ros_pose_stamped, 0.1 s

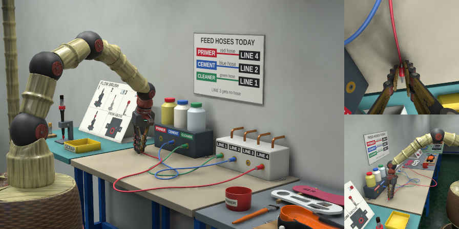R 490 531 24, -7 25 -97, -95 -30 0, 14. Base. Camera 127 -1887 617, 20 96 -18, 98 -21 -1
pose: {position: {x: 0.4904, y: 0.5315, z: 0.0243}, orientation: {x: -0.799, y: 0.587, z: 0.104, w: 0.078}}
gripper: {position: 0.0139}
base: {forward: 0.0000, left: 0.0000, turn_left: 0.000}

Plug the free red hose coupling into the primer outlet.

pose: {position: {x: 0.4915, y: 0.5318, z: 0.0359}, orientation: {x: -0.799, y: 0.587, z: 0.104, w: 0.080}}
gripper: {position: 0.0000}
base: {forward: -0.0001, left: -0.0001, turn_left: 0.000}
